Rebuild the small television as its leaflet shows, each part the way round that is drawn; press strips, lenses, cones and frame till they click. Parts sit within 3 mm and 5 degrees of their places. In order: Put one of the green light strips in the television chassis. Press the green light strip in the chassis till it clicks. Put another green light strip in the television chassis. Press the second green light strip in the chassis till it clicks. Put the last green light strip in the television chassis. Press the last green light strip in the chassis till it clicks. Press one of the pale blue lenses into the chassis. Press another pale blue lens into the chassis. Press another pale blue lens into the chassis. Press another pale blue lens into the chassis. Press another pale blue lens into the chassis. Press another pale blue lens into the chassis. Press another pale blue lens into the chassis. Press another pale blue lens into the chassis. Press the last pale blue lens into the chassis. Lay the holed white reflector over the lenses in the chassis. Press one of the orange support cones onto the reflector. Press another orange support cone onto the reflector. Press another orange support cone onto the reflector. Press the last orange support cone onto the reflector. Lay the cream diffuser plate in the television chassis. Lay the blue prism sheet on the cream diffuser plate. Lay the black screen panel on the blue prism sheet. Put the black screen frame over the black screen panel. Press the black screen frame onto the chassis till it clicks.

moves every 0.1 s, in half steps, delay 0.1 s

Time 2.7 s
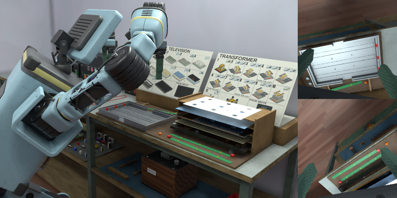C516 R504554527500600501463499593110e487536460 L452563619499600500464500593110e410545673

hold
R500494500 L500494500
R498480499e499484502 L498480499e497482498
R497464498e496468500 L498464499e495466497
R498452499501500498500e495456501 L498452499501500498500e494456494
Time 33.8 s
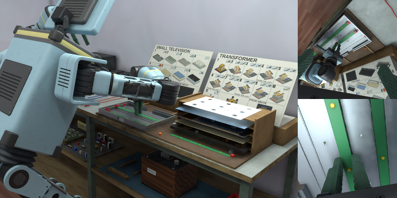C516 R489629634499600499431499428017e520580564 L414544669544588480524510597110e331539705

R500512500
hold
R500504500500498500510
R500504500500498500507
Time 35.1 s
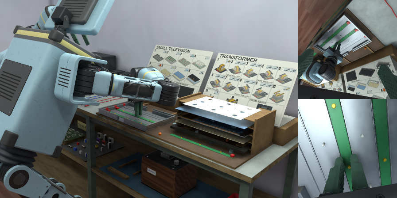C516 R489630634499600499431499427005e520579564 L414544669544588480524510597110e331539705

R500502500
R500508500
R500514500500502500500
R500516500
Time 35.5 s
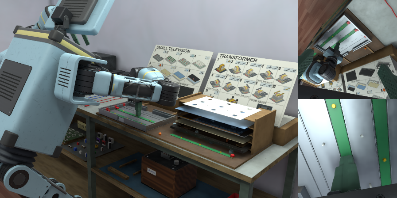C516 R489630634499600499431499427000e520580564 L414544669544588480524510597110e331539705

R500516500
R500522500
R500526500
R500526500
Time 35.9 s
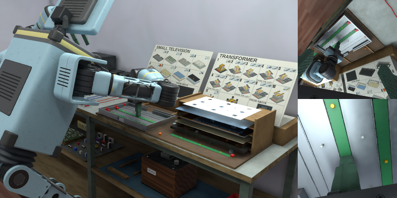C516 R488631634500600500431500428000e520580564 L414544669544588481524509597110e331539705

hold
hold
R500504500e501492503
R500482500
R500456500
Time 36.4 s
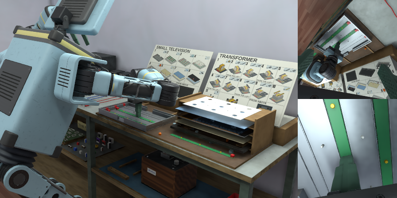C516 R489631634500600499431499428000e520580564 L414544669544588480524510597110e331540705

R498442499
R500448500
R500460500
R500478500
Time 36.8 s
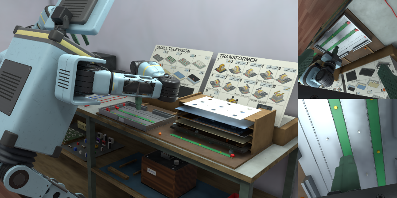C516 R489620634500600499431499428000e521575565 L414544669544588480524510597110e331539705

hold
hold
hold
B498497500
B493493500
